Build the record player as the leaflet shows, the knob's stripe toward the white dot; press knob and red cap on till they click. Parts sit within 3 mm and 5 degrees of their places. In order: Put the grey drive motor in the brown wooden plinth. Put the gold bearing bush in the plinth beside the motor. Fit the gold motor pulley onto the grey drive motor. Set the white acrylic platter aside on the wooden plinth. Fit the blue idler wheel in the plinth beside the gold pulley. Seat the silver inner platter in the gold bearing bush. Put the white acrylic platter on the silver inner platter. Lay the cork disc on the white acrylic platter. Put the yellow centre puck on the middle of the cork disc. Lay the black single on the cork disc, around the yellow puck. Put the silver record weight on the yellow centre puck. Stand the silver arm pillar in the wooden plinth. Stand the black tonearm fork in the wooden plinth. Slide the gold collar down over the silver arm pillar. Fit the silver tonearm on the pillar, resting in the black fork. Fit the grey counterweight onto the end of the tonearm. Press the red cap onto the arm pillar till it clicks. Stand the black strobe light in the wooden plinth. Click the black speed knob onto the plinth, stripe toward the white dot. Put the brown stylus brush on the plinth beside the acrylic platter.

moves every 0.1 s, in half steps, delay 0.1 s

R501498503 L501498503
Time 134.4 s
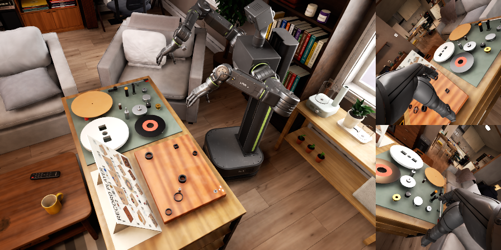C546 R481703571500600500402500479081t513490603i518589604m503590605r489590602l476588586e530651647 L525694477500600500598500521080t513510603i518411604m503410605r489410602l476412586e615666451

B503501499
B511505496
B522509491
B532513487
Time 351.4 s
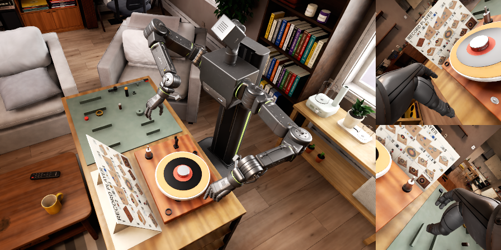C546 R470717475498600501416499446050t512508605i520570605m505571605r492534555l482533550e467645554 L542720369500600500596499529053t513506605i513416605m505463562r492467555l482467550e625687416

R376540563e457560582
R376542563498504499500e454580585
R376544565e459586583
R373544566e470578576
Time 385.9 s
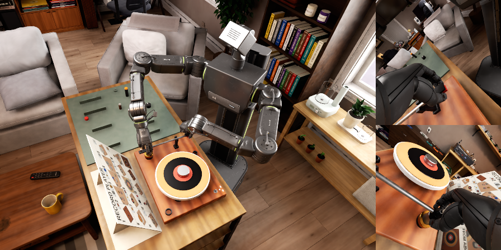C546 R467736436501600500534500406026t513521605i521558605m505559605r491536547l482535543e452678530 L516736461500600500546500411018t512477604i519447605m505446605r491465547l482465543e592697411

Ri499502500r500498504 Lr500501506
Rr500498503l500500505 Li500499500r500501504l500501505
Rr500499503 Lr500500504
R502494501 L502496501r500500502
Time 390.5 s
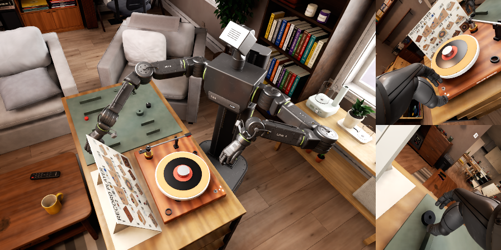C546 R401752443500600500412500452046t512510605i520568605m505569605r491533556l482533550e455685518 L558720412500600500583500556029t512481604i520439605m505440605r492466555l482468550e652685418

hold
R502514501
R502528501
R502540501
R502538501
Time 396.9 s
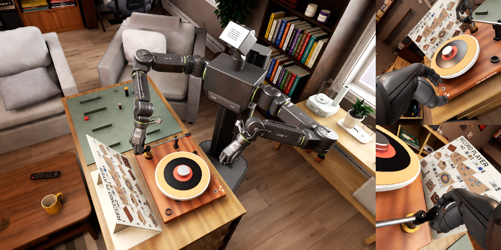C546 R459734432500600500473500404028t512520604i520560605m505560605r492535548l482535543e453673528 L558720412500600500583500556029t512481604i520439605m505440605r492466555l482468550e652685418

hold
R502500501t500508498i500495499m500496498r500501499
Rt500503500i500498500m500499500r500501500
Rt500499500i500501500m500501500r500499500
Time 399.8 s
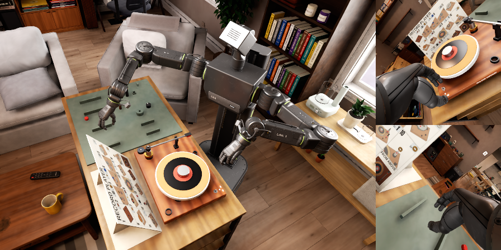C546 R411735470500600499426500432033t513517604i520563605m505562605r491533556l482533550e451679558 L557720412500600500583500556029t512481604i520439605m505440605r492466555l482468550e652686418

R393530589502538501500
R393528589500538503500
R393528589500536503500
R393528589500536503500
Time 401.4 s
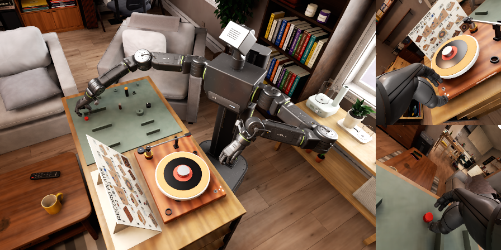C546 R368752505500600500403500476034t513516604i520563605m505562605r491533556l482533550e450688553 L557720412500600500583500556029t512481604i520439605m505440605r492466555l482468550e652685418

hold
R501498498
hold
hold
R503496500
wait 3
R504512501
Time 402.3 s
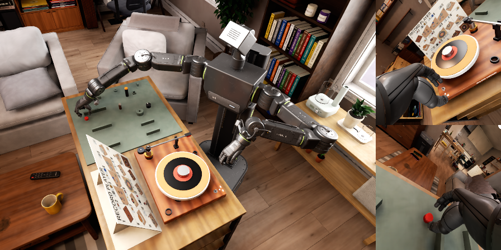C546 R368752504500600500403500476034t513516604i520563605m505562605r491533556l482533550e450688553 L557720412500600500583500556029t512481604i520439605m505440605r492466555l482468550e652685418

R504528501
R504538501
R503538500498500499500
R503526500
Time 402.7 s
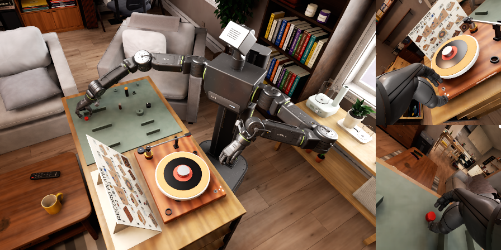C546 R368755504500600500403500476034t513516604i520563605m505562605r491533556l482533550e450689552 L557720412500600500583500556029t512481604i520439605m505440605r492466555l482468550e652685418

hold
hold
Rt500503500i500497500m500498500
Rt500508500i500492500m500492500
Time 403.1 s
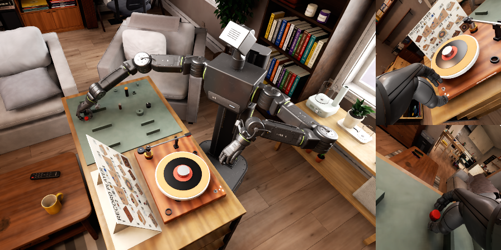C546 R368759504500600499403500476034t513516604i520563605m505562605r491533556l482533550e450691551 L557720412500600500583500556029t512481604i520439605m505440605r492466555l482468550e652685418

Rt500512500i500488500m500489500
Rt500511500i500488500m500489500
Rt500502500i500498500m500499500
Rt501508497i499498498m500498498r500501498l501500499
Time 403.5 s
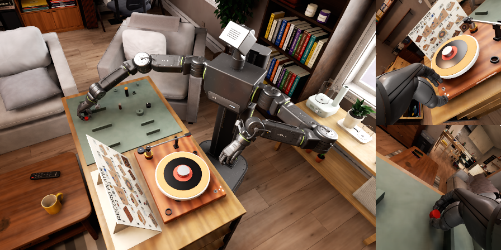C546 R368759504500600499403500476017t513524605i520553606m505553606r491533556l482533550e450691551 L557720412500600500583500556029t512481604i520439605m505440605r492466555l482468550e652685418

Rt502516494i498495497m500495496r501500497l501500498
Rt502518493i498492497m500493496
Rt501517494i498490497m500491497r500500498l501500498
Rr500500498l500500498
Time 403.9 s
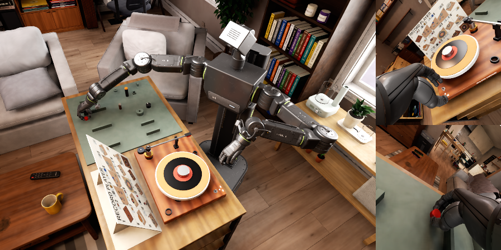C546 R368759504500600500403500476015t513526604i520554605m505554604r492534553l482533548e450691551 L557720412500600500583500556029t512481604i520439605m505440605r492466555l482468550e652685418

Rr500500498
Ri499490497r500500498l500500498
hold
Rm499491496r500500498l500501498
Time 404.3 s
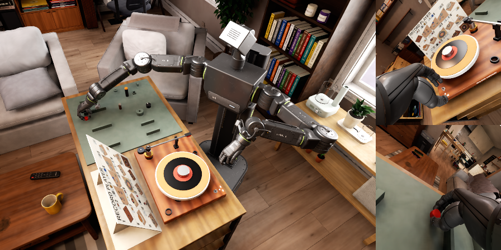C546 R368759504500600499403500476015t513526604i520553605m506553605r492533551l482533546e450691551 L557720412500600500583500556029t512481604i520439605m505440605r492466555l482468550e652685418

hold
R507486498
R512466494r500501498l500501499
R529454483500494500500
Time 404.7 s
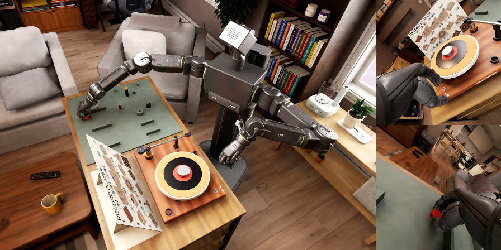C546 R368759504500600500403500476015t513526604i520553605m505553605r492533549l482534544e450691551 L557720412500600500583500556029t512481604i520439605m505440605r492466555l482468550e652685418

R549454468500482500500
R574460452500470500500
R593462439500462500500r499501499l500501499
R606462429500458500500e507480533
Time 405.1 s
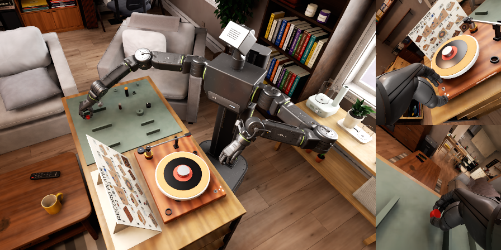C546 R373753501500600500404500471015t513526604i520553605m505553605r492534548l482535544e451687557 L557720412500600500583500556029t512481604i520439605m505440605r492466555l482468550e652685418

R615462423500456500500e506478525
R618462420500456500500e505482517
R619462421500456497500 Le497494500
R617462422500456497500
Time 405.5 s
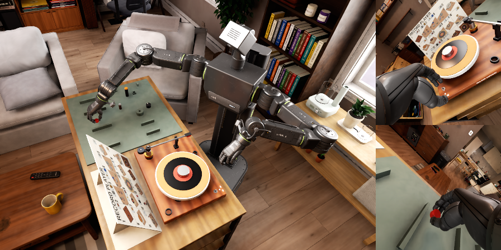C546 R389747490499600500413499450015t513526604i520553605m505553605r491535547l481536543e452684562 L557720412500600500583500556029t512481604i520439605m505440605r492466555l482468550e652685418

R617462422500456497500
R617462422501456498500
R618464420501454498500
R618464420500454497500
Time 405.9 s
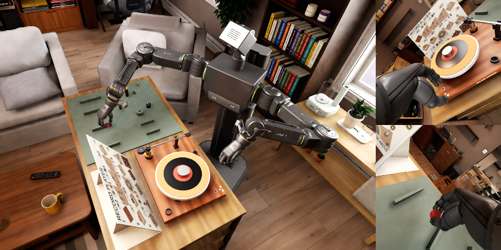C546 R408741477500600500428500431015t513526604i520553605m505553605r491535547l481536543e452682562 L557720412500600500583500556029t512481604i520439605m505440605r492466555l482468550e652685418

R618464420498454499500e496478461
R618462420498456499500e496472453
R618462423498456499500
R618462423500456497500
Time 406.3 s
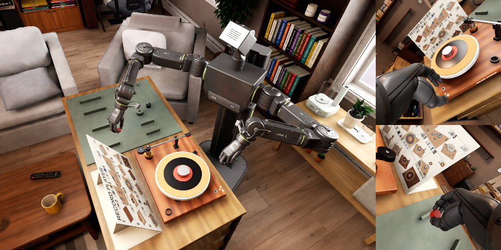C546 R429734462499600500450500414015t513526604i520553605m505553605r491535547l481536543e451679556 L557720412500600500583500556029t512481604i520439605m505440605r492466555l482468550e652685419

R617462422501456498500
R617464422501456498500
R617464422498456499500e506472423
R609468428498458499500
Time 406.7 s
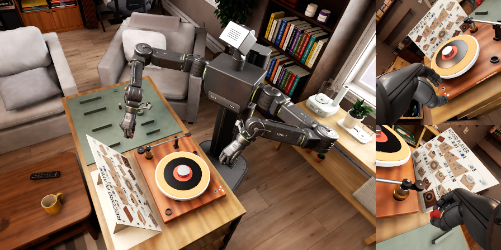C546 R445729451500600501469501405015t513526604i520553605m505553605r491535547l481536543e451675546 L557720412500600500583500556029t512481604i520439605m505440605r492466555l482468550e652685419

R595472435498460499500
R574488452498468499500
R551514469
R529526483
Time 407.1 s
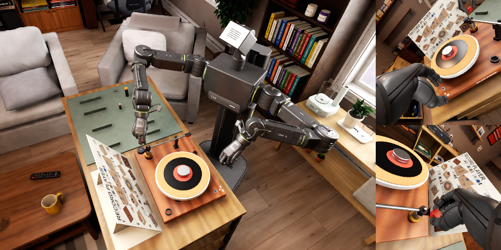C546 R463724438500600501494501400015t513526604i520553605m505553605r491535547l481536543e452672535 L558720412500600500583500556029t512481604i520439605m505440605r492466555l482468550e652684419

hold
hold
R502502501500500500500
hold
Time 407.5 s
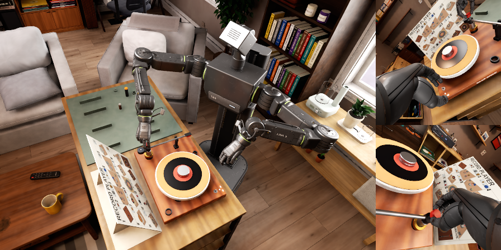C546 R467728436500600500498500400015t513526604i520553605m505553605r491535547l481536543e452673532 L558720412500600500583500556029t512481604i520439605m505440605r492466555l482468550e652684419

hold
hold
hold
R499500504
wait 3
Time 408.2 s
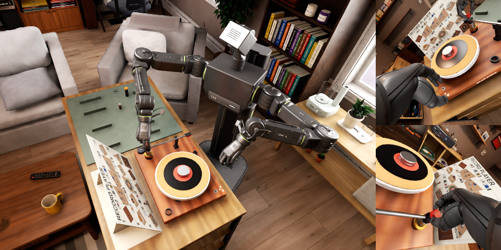C546 R467728436500600500498500400015t513526604i520553605m505553605r491535547l481536543e452673532 L558720412500600500583500556029t512481604i520439605m505440605r492466555l482468550e652684419

hold
R500500503
R502504504
R502508504
R502512504
R502512504498500499500
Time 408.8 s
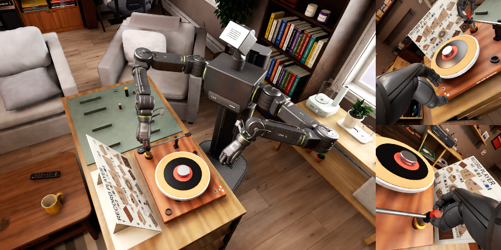C546 R467728436500600500498500400015t513526604i520553605m505553605r491535547l481536543e452674532 L558720412500600500583500556029t512481604i520439605m505440605r492466555l482468550e652684419

R500514503
R502510501
R502506501
hold
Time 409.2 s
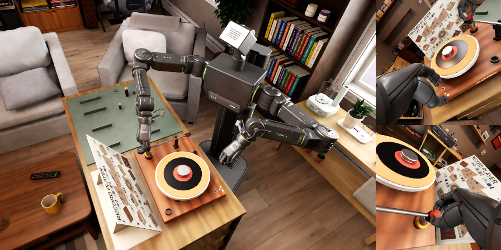C546 R467731436501600500498500400015t513526604i520553605m505553605r491535547l481536543e452675532 L558720412500600500583500556029t512481604i520439605m505440605r492466555l482468550e652684419

R500502503
hold
Rt500516494r500501500
hold
R500506503
R500510503
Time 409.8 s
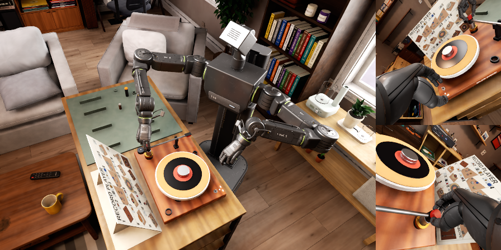C546 R467731436501600500498500400015t513526604i520553605m505553604r491536547l481536543e452675532 L558720412500600500583500556029t512481604i520439605m505440605r492466555l482468550e652684419

R500514503
R500516503
hold
hold
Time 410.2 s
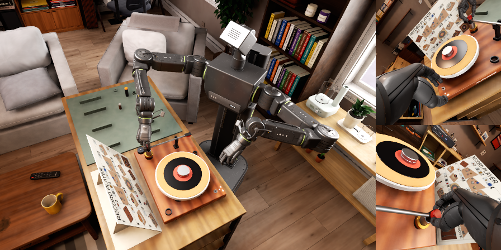C546 R467732436501600499498499400014t512526604i520552605m505553604r491536547l481536543e452675532 L558720412500600500583501556029t512481604i520439605m505440605r492466555l482468550e652684419

R499506502
R499498502
hold
hold
R500500503
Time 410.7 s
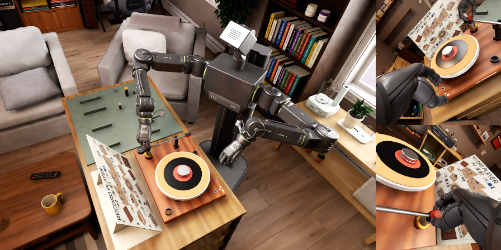C546 R467731436501600500498500400014t512526604i520552605m505553604r491536547l481536543e452675532 L558720412500600500583500556029t512481604i520439605m505440605r492466555l482468550e652685418

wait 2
Rt501509498i499496499m500496499
Rt500499500i500499500m500499500
Ri500501500m500501500
Rt500499500i500502500m500502500
Rt500499500i500502500m500503500
R500500503t500498500i500503500m500503500
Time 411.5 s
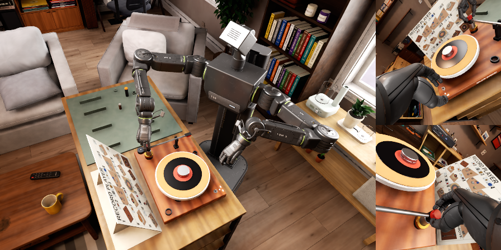C546 R467731436501600500498500400018t512524604i520554605m505554605r491536547l481536543e452675532 L558720412500600500583500556029t512481604i520439605m505440605r492466555l482468550e652684419

Rt500495500i500506500m500505500r500499503l501498502
Rl500499502
Rr500498504l500499503
Rr500499505l500499502
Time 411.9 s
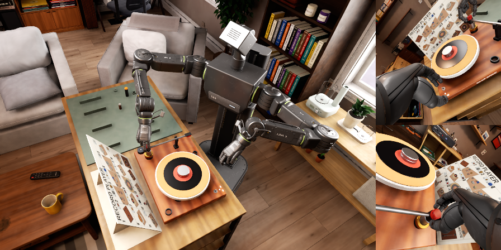C546 R467732436501600500498500400028t512520604i520560605m505559605r491535549l482534544e452675532 L558720412500600500583500556029t512481604i520439605m505440605r492466555l482468550e652684419

R500490503r500500503l501498503e503490497
R500478503t501499501m501501501r500501503l501499503
R502460501r500500502l501499502
R502444501
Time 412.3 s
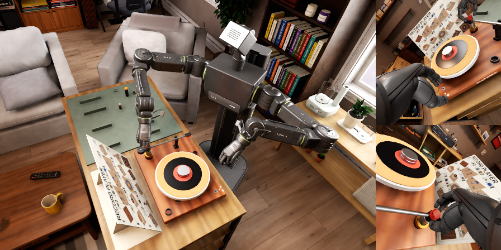C546 R467730436501600500498500400030t512518604i520561605m505561605r492534553l482533548e452674533 L558720412500600500583500556029t512481604i520439605m505440605r492466555l482468550e652685419

R502440501l500500501
R502446501r500500501
R500462503
R500478503l500500501
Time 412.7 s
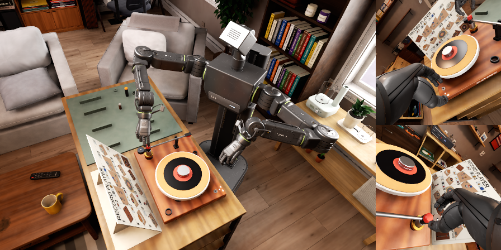C546 R467723436501600500498500400031t513518605i520561605m506561606r492534555l482532549e453671533 L558720412500600500583500556029t512481604i520439605m505440605r492466555l482468550e652685419

hold
hold
hold
B500500499
B499497492
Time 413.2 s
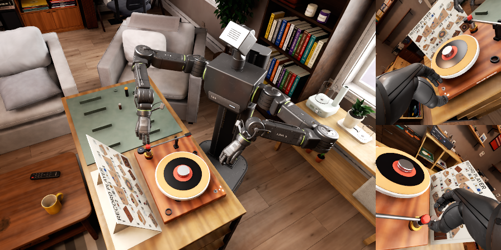C546 R467719436501600500498500400031t513518605i520561605m506561606r492534556l482532550e453671533 L558720412500600500583500556029t512481604i520439605m505440605r492466555l482468550e652685419

B497493478
B495488462
B493484448
B492480438
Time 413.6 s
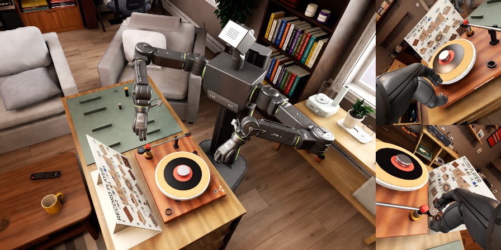C546 R461719445500600500492500400031t513518605i520561605m506561606r492534556l482532550e452671543 L550720415500600500586500551029t512481604i520439605m505440605r492466555l482468550e644685417

B491478430
B490477427
R502498501 B490477428
B490478433
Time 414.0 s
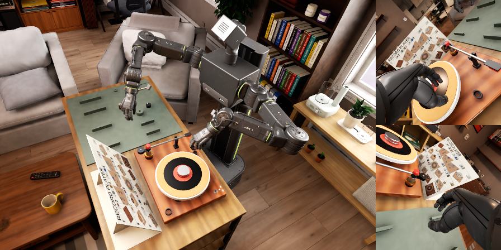C546 R441719479501600500473500404031t513518605i520561605m506561606r492534556l482532550e452671576 L523720432500600500594500534029t512481604i520439605m505440605r492466555l482468550e616685415

B492481440
B494485452
B496490467
B497495483
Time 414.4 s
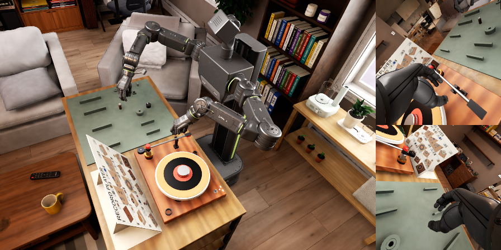C546 R430719512501600499456500410031t513518605i520561605m506561606r492534556l482532550e458671605 L503720452500600499599500517029t512481604i520439605m505440605r492466555l482468550e591685418

B500497490
B502494483
B504489468
B506483452
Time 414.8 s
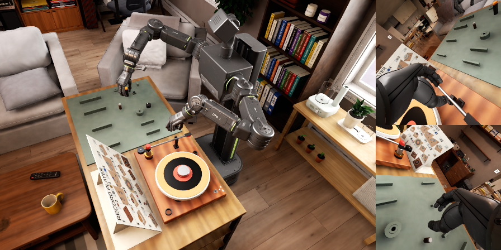C546 R428719520500600500452500412031t513518605i520561605m506561606r492534556l482532550e460671613 L498720456499600500599501512029t512481604i520439605m505440605r492466555l482468550e584685419

B507479440
B507476432
B507475428
B508475428
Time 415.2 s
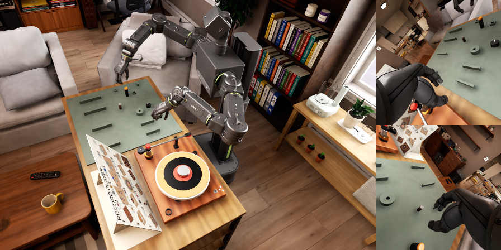C546 R419720551501600499438500421031t513518605i520561605m506561606r492534556l482532550e466671637 L477720477500600500600500495029t512481604i520439605m505440605r492466555l482468550e556685425

B507476432
B506479440
B505483451
B504488465
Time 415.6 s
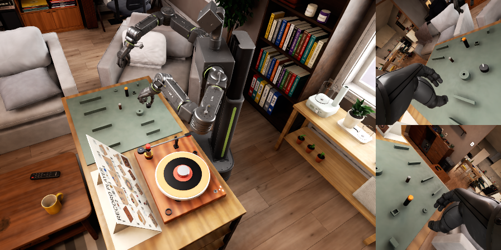C546 R415719588501600499424500435031t513518605i520561605m506561606r492534556l482532550e478670663 L457720505500600500597500476029t512481604i520439605m505440605r492466555l482468550e526685438

L503500495 B503493481
hold
hold
hold
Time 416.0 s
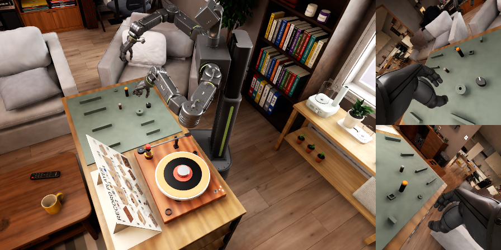C546 R415719602500600499420500440031t513518605i520561605m506561606r492534556l482532550e483670672 L452720515500600500595500469029t512481604i520439605m505440605r492466555l482468550e515685444

hold
hold
hold
hold
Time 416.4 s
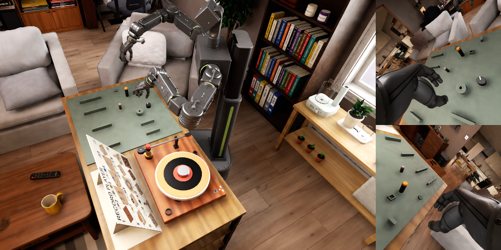C546 R415719601500600499420500440031t513518605i520561605m506561606r492534556l482532550e483671672 L452720514500600500595500470029t512481604i520439605m505440605r492466555l482468550e515685444

R502496501 L500496502t500501500m500499500
R504482509 L495486512t500502500i500499500
R507468523500502500500 L484478526m500499500
R517468556500510500500 L463490554
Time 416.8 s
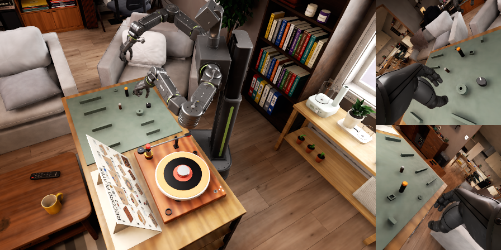C546 R415718601500600499420500440031t513518605i520561605m506561606r492534556l482532550e483670672 L451719515500600500595500470031t512482604i520439605m505439605r492466555l482468550e515684444

R527478586500520500500 L445510579500498500500
R533488613500526500500 L431530599
R536494627500528500500e579514564 L423540609
R536498625502528500500e580520559 L420544612500498502500
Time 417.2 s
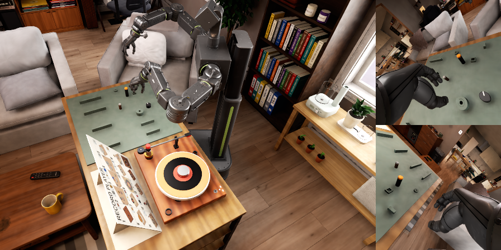C546 R419714615500600499414500449031t513518605i520561605m506561606r492534556l482532550e491671679 L442721527500600500595499470032t512483604i520438605m505439605r492466555l482468550e501684451

R533504612502526500500e571522549 L419544612e396512601
R525520580502518500500 L421546611500498502500e406516605
R516532550 L421546611500498502500e414516613
R510530524502504500500 L424548604
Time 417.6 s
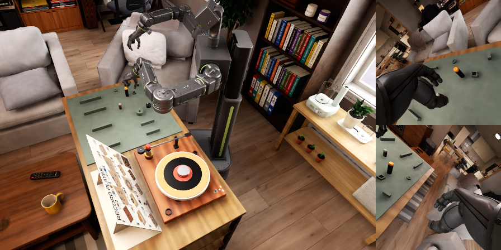C546 R424716632500600500408500460031t513518605i520561605m506561606r492534556l482532550e503675688 L429728545501600499596499471032t512483604i520438605m505439605r492466555l482468550e484685466

L432548594500498502500
L451550569
L473550541
L488538517
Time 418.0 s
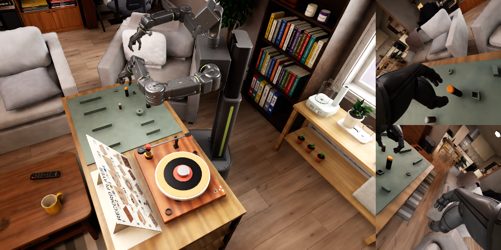C546 R424719634500600500408500461031t513518605i520561605m506561606r492534556l482532550e505677689 L418736560501600499596498472032t512483604i520438605m505439605r492466555l482468550e473689483

L497522505
hold
hold
hold
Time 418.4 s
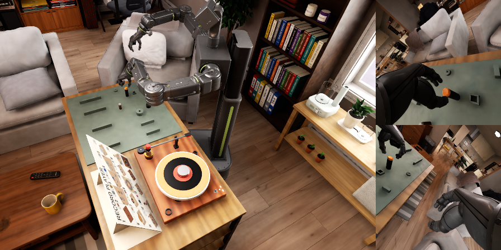C546 R424719634500600500408500461031t513518605i520561605m506561606r492534556l482532550e505677689 L417740561500600499596499472032t512483604i520438605m505439605r492466555l482468550e472692486

hold
hold
hold
R503498495 L501498496
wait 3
R501498498
